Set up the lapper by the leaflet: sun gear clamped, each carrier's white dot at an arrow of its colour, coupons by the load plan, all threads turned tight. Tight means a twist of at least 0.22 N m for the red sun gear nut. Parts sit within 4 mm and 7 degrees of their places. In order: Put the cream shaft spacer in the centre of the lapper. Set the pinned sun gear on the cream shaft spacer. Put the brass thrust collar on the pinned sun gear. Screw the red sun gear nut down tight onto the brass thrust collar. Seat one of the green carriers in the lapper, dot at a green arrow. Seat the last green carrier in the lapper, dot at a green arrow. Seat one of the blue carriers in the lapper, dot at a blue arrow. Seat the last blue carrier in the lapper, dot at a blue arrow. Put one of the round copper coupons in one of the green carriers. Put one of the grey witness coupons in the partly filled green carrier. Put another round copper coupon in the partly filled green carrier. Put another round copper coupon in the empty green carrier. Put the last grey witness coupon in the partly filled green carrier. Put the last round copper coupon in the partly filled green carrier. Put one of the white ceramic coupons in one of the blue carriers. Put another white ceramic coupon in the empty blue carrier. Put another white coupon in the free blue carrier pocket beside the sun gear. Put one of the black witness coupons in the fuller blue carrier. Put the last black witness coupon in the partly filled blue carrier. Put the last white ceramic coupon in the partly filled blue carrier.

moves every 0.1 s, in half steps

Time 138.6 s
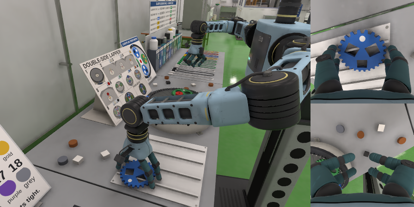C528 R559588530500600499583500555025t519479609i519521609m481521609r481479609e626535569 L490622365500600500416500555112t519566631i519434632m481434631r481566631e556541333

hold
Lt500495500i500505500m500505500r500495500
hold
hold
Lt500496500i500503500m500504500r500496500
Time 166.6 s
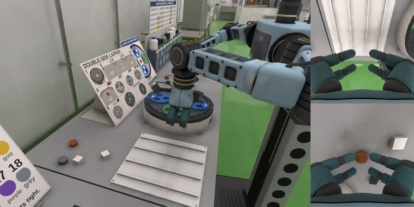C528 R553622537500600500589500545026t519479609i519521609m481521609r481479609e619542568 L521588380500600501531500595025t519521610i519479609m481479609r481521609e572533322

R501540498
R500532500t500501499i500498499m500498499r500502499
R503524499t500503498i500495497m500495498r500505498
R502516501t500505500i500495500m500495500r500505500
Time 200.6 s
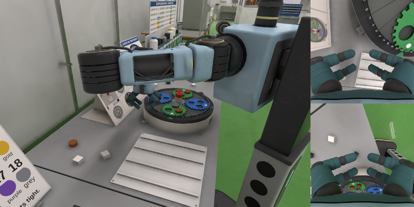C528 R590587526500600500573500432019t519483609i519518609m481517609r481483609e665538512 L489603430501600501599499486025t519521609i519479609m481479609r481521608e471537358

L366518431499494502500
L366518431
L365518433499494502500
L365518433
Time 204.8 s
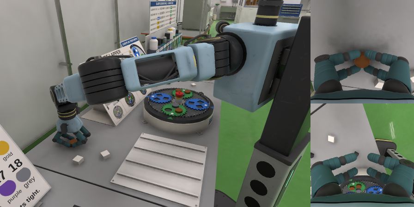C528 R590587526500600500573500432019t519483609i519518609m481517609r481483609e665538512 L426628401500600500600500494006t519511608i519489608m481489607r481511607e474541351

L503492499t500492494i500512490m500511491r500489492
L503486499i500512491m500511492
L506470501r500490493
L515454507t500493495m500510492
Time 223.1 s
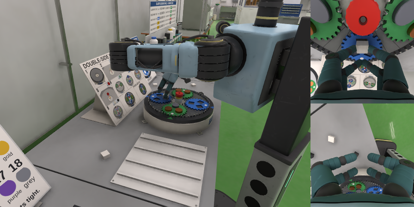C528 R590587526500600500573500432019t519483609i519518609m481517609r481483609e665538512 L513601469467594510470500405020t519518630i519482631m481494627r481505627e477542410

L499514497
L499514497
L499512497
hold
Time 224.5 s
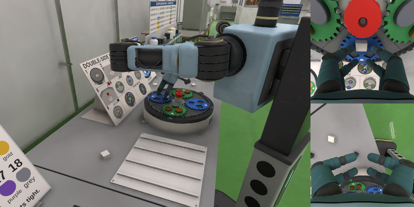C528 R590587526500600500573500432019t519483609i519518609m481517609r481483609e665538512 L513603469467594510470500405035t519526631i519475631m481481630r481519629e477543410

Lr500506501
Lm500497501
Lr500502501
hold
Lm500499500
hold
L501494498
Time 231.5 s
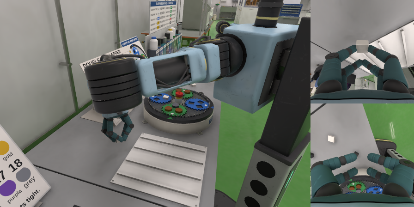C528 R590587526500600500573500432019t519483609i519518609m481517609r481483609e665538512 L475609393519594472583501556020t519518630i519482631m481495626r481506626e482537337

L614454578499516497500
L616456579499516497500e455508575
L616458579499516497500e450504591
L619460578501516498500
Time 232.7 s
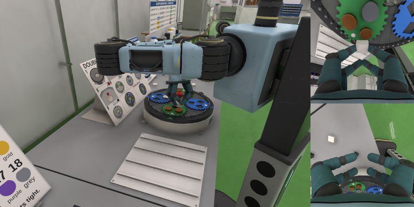C528 R590587526500600500573500432019t519483609i519518609m481517609r481483609e665538512 L532593432510594467595501532020t519518630i519482631m481494626r481506626e471540397

L627506572502516497500e571510650
L619512567502514497500
L603520557501512498500
L571530538503508499500
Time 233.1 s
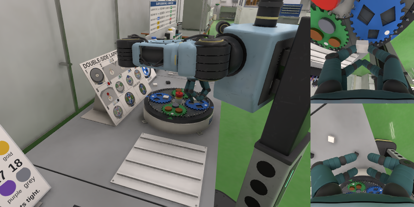C528 R590587526500600500573500432019t519483609i519518609m481517609r481483609e665538512 L551595443507594465597501524020t519518630i519482631m481494626r481506626e483542420

L538538518
L516532505
hold
hold
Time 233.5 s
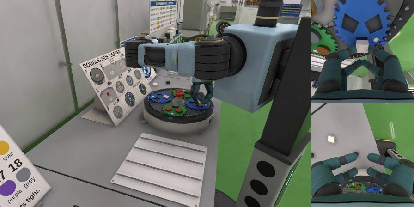C528 R590587526500600500573500432019t519483609i519518609m481517609r481483609e665538512 L555600446507594466598501522020t519518630i519482631m481494626r481506626e487544424

L501500498501500498500
L501500498
hold
hold
L498502496
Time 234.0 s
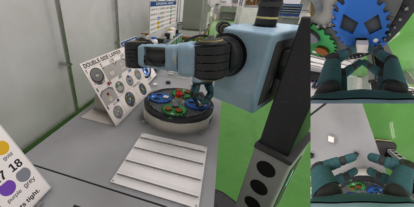C528 R590587526500600500573500432019t519483609i519518609m481517609r481483609e665538512 L556600446508594466598500522020t519518630i519482631m481494626r481506626e487544424

L498506496
L498510496
L498514496
L499516497
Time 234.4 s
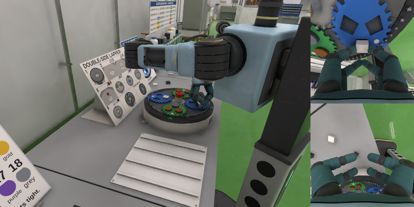C528 R590587526500600500573500432019t519483609i519518609m481517609r481483609e665538512 L555602445508594466598500522020t519518630i519482631m481494626r481506626e486545424

L499514497t500483494i500528486
hold
hold
hold
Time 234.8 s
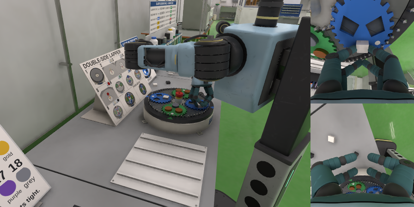C528 R590587526500600500573500432019t519483609i519518609m481517609r481483609e665538512 L555603445507594467598500522020t519518631i519482631m481494626r481506626e487545424

L499502497t500487496i500521491m500509496r500491496
L499498497t500496499i500507498m500503499r500497499
Lt500501500i500499500m500499500r500501500
Lt500503500i500497500m500497500r500503500
Lt500505500i500495500m500495500r500505500
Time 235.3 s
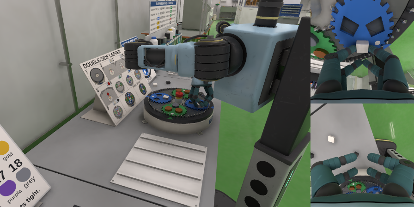C528 R590587526500600500573500432019t519483609i519518609m481517609r481483609e665538512 L555603446507594467598500522025t519521631i519480631m481492627r481508627e486545423

Lt500507500i500493500m500488502r500512502
Lt500504500i500495500m500486503r500514503
Lt500501500i500498500m500488503r500512503
L501498498m500492502r500508502
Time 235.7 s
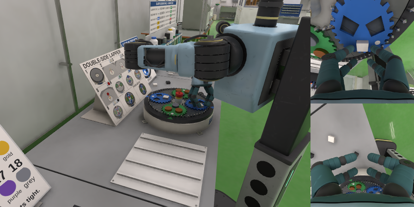C528 R590587526500600500573500432019t519483609i519518609m481517609r481483609e665538512 L555603445508594466598500522035t519525631i519474631m481479630r481521630e486545423

hold
Lm500497501r500503501
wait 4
L499500495
hold
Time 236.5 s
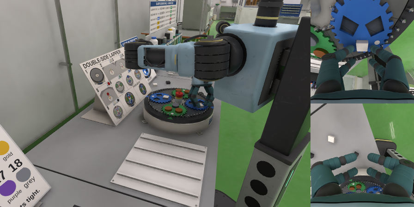C528 R590587526500600500573500432019t519483609i519518609m481517609r481483609e665538512 L555603445508594466598500522034t519525631i519475631m481475631r481525631e486545424

hold
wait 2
Rt500498503i500502503m500502503r500498503 L499500497
Rt500488514i500512514m500512514r500488514
Rt500472521i500529522m500530522r500470522
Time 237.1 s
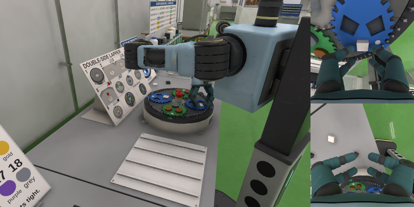C528 R590587526500600500573500432025t519479614i519521613m481520613r481480613e665538512 L555603445508594466598500522034t519525631i519475631m481475631r481525631e486545423

Rt500462518i500541519m500541519r500459519
Rt500464509i500536510m500536510r500464510
Ri500521503m500521503r500479503
Rt500490499i500511499m500511499r500489499
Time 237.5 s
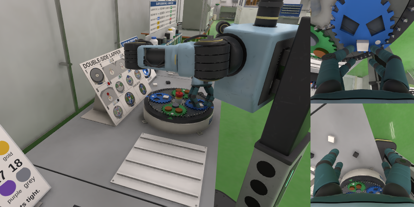C528 R590587526500600500573500432108t519436632i519561632m481561632r481439632e665538512 L555603445508594466598500522034t519525631i519475631m481475631r481525631e486545423

hold
hold
Ri500502500m500502500 L499486497
Rt500506500i500494500m500494500r500506500 L499472497500498500500
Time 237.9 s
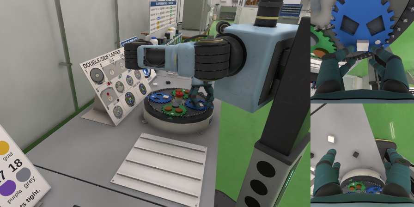C528 R590587526500600500573500432112t519434631i519566631m481565631r481435631e665538512 L555602445508594466598500522034t519525631i519475631m481475631r481525631e486545423

R497502501500494500500t500513500i500488500m500488500r500512500 L494458494500496500500
R492506505500488500500t500512500i500488500m500488500r500512500 L483450490500492500500
R489510510500482500500t500512500i500489500m500489500r500511500 L453454474500476500500
R485512514500476500500t500512500i500489500m500489500r500511500 L418462458500460500500
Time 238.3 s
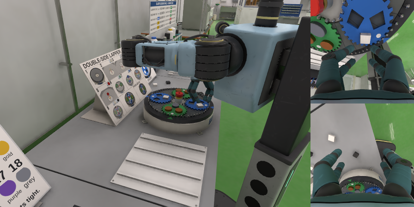C528 R589588527500600500577500436090t519447631i519553631m481553631r481447631e664539512 L553595444509594467596500527034t519525631i519475631m481475631r481525631e483542420

R482514517495472504500t500512500i500489500m500489500r500511500 L390472443500446500500
R479516520488468509500t500512500i500489500m500489500r500511500 L376480435500440500500
R479518523484466511500t500512500i500489500m500489500r500511500 L372486433497436501500
R480520525481464512500t500512500i500489500m500489500r500511500 L374488431497436501500
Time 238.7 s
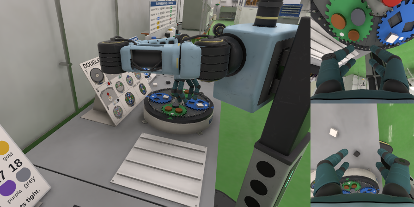C528 R586591531497600494587499450062t519463631i519541631m481541631r481459631e662540514 L534591435520594472583499556034t519525631i519475631m481475631r481525631e470540395

R480520525479464511500t500510500i500489500m500489500r500512500 L372488433497436501500
R480522525478462510500t500505500i500489500m500489500r500510500 L371490432497436501500
R480522525479464508500t500503500i500495500m500495500r500505500 L371490432497436501500
R479522527479464508500 L371490432499436502500
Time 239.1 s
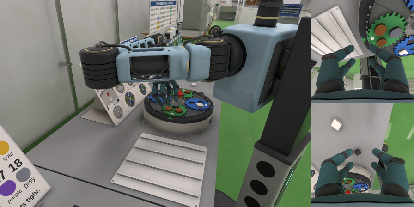C528 R583595535494598480595499470042t519472631i519529632m481529632r481471631e657543516 L513589425529594481558499582034t519525631i519475631m481475631r481525631e470538364

R477520526477464507500t500506499i500494499m500494499r500507499 L372490430499436502500
R477520526478464505500t500501500i500498500m500498500r500502500 L375490432499436502500
R477522526485464502500 L387492439497444501500
R478522524493464500500r500499500 L407494449497452501500
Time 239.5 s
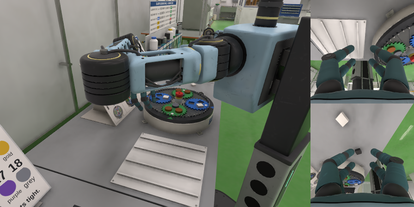C528 R579598539497594467599500490036t519474631i519527631m481527631r481474631e647546519 L493588414534594492526499597034t519525631i519475631m481475631r481525631e478536342

R478522524497464501500 L439496466498470503500
R478522524502464501500 L469498481499484502500
R478522524502464501500 L489498491499494502500
R478522524502464501500
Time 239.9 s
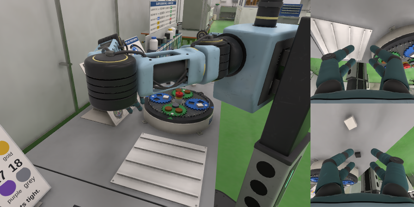C528 R575602543504594465599500511038t519473631i519527631m481527631r481473631e638548521 L485587410534594496512500599034t519525631i519475631m481475631r481525631e482535337

R478522524503462499500
R478524524503462499500
R479524523502464501500
R479526523502466501500
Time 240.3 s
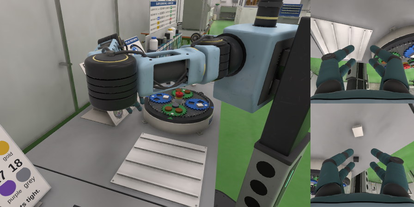C528 R571606548511594467595500531038t519473631i519527631m481527631r481473631e629549522 L485587410534594496512500599034t519525631i519475631m481475631r481525631e482535337

R483528520502470501500
R486530515503476499500
R492534509503484499500
R498532503
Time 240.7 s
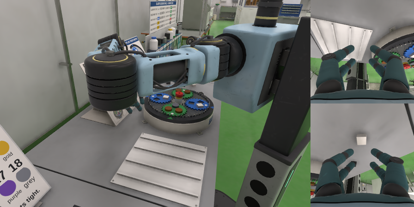C528 R569611551516594469589500545038t519473631i519527631m481527631r481473631e621551521 L485587410534594496512500599034t519525631i519475631m481475631r481525631e482535337

R502524501
hold
hold
R501500498
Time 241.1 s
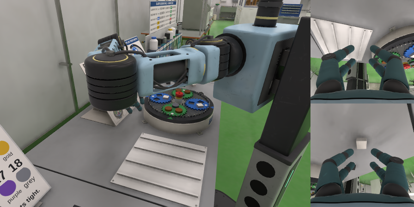C528 R569614551516594470589500546038t519473631i519527631m481527631r481473631e621552521 L485587410534594496512500599034t519525631i519475631m481475631r481525631e482535337

hold
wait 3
L503498502
hold
hold
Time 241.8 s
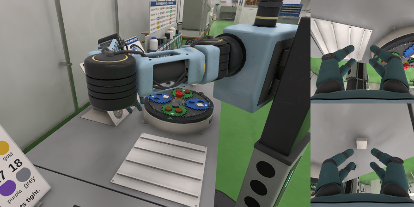C528 R569614551516594470589500546038t519473631i519527631m481527631r481473631e621552521 L485587411534594496512500599034t519525631i519475631m481475631r481525631e482535338

hold
hold
R502514497
R502526497
R502534497
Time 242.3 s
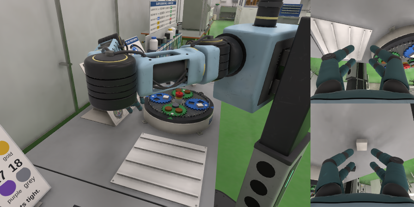C528 R569616551516594470589500546038t519473631i519527631m481527631r481473631e620552521 L485587411534594496512500599034t519525631i519475631m481475631r481525631e481535338

R501534498t500501500i500498500m500498500r500501500
R501528498t500505499i500493498m500493498r500507499
R501520498t500501500i500499500m500499500r500501500
Ri500499500m500499500r500501500
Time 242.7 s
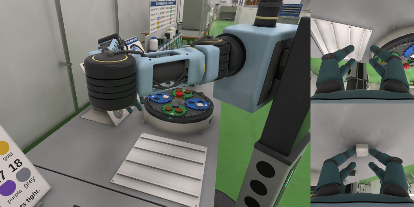C528 R569621551516594470589500546032t519476631i519524631m481524631r481476631e619554520 L485587411534594496512500599034t519525631i519475631m481475631r481525631e481535338

Rt500499500
Ri500501500m500501500r500499500
Rt500506500i500494500m500494500r500506500
Rt500512500i500488500m500488500r500512500
Rt500509500i500491500m500491500r500509500
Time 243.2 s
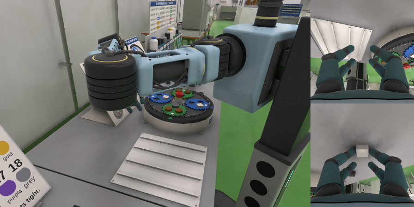C528 R569621551516594470589500546024t519480631i519520631m481520631r481480631e619554520 L485587411534594496512500599034t519525631i519475631m481475631r481525631e482535338

Rt500504499i500493498m500493498r500507498
Rt500509496i500483493m500487494r500512494
Rt500515492i500474487m500480489r500520489
Rt500516493
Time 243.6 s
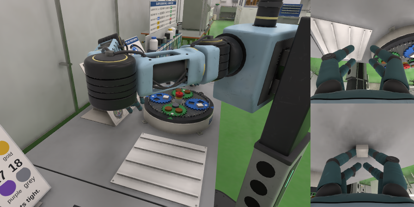C528 R569621551516594470589500546020t519482631i519518631m481506627r481493627e619554520 L485587411534594496512500599034t519525631i519475631m481475631r481525631e481535338

R504494498t500518493i500473488m500487494r500514494
R502488497
R500470496500498500500r500512494
R498454487500496500500
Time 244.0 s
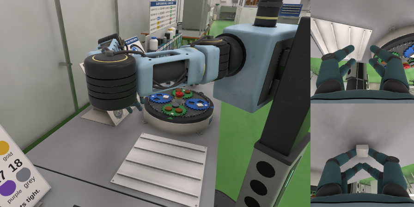C528 R569620550516594470589500546020t519482630i519518631m481506627r481495627e620554520 L485587411534594496512500599034t519525631i519475631m481475631r481525631e482535338

R494444459499490502500
R489442426498482499500
R483444396498476499500
R479444380498472499500
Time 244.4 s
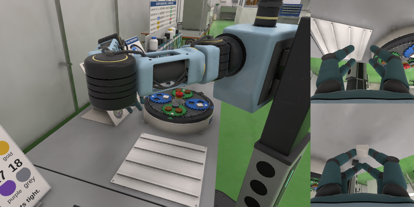C528 R567611541519594472584499554020t519483630i519518631m481506627r481495627e625551521 L486587411534594496512500599034t519525631i519475631m481475631r481525631e482535338

R477446372497470501500
R476448369497468501500
R476450369497468501500e488478504
R477452367498468499500e474472505
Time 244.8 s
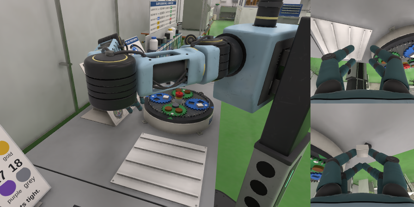C528 R563602520523594476574500568020t519483630i519518631m481506627r481495627e626550522 L485587411534594496512500599034t519525631i519475631m481475631r481525631e481535338

R475456366498468499500e460468504
R476460364498468499500e452470502
R476466364498468499500e443476498
R476472362497468501500e431474494
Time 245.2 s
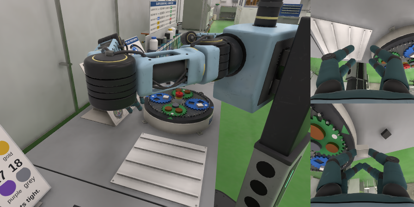C528 R559596499527594481560499580020t519483630i519519631m481506627r481495627e619545522 L485587411534594496512500599034t519525631i519475631m481475631r481525631e481535338

R474482361496468500500e417474487
R474490361497468501500t500516494i500472487m500487493
R474498361498468499500
R476504362498468499500
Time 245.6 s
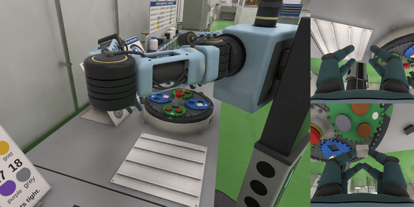C528 R554594477531594486545499589020t519483630i519518631m481506627r481495627e606542520 L485587411534594496512500599034t519525631i519475631m481475631r481525631e481535338

R477512372498470499500
R480518390497474501500
R489530426
R496538460
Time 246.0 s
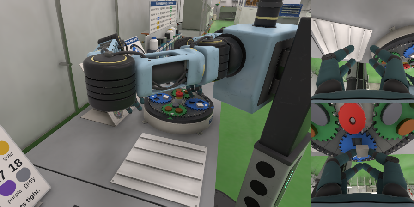C528 R550597459533594490531499595020t519482630i519518631m481506627r481495627e591544513 L485587410534594496512500599034t519525631i519475631m481475631r481525631e481535338

R500530484
hold
hold
R503502499
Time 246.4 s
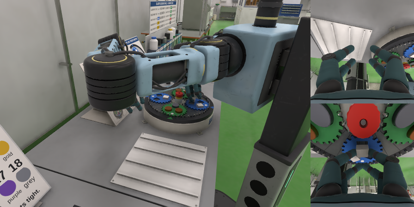C528 R550600457533594490530500595020t519482630i519518631m481506627r481495627e590546512 L485587411534594496512500599034t519525631i519475631m481475631r481525631e481535338

hold
hold
hold
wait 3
R500500500
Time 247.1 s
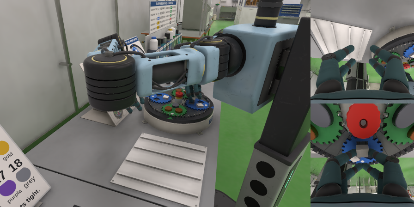C528 R550601457533594490530500595020t519482630i519518631m481506627r481495627e591546512 L485587411534594496512500599034t519525631i519475631m481475631r481525631e481535338

R499504502
R500508500
R500512500
R503514499
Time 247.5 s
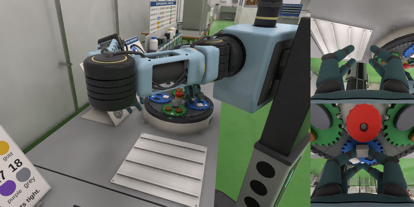C528 R550602457533594490530500595020t519482630i519518631m481506627r481495627e590546512 L485587411534594496512500599034t519525631i519475631m481475631r481525631e481535338

R503514499
hold
hold
R503506499500502500500
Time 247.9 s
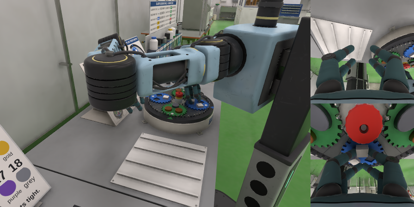C528 R550603457533594490530500595020t519482630i519518631m481506627r481495627e590547512 L485587410534594496512500599034t519525631i519475631m481475631r481525631e481535338

hold
hold
hold
R503502499t500508498i500485495m500493497r500506497
R503498499t501500500i500499500m500499500r500501500
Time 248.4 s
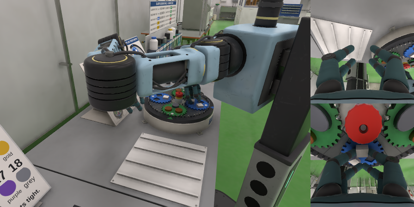C528 R550603457532594490531499595020t518482631i519518631m481506627r481494627e590547512 L485587410534594496512500599034t519525631i519475631m481475631r481525631e481535338

Rt500498500i500502500m500502500r500498500
Rt500496500i500504500m500504500r500496500
Rt500493500i500507500m500512502r500489502
Rt500493500i500507500m500514503r500486503
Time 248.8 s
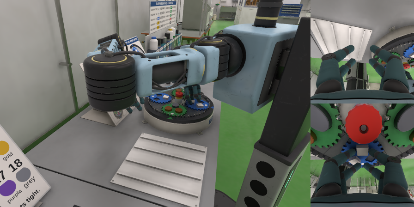C528 R550603457533594490531500595031t519476631i519523631m481513628r481488628e590547512 L485587411534594496512500599034t519525631i519475631m481475631r481525631e481535338

Ri500507500m500513503r500487503
Rt500501500i500504500m500509502r500491502
R502498501t500502500i500499500r500494501
hold
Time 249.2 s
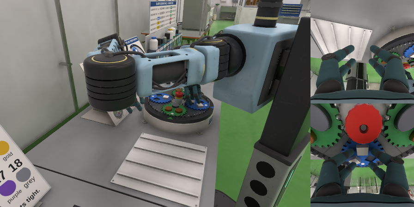C528 R550603457533594490531500595037t519475631i519528631m481523631r481477631e590547512 L485587411534594496512500599034t519525631i519475631m481475631r481525631e481535338

hold
Rm500501500
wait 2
R503486499
R504474500
R507464511500504500500
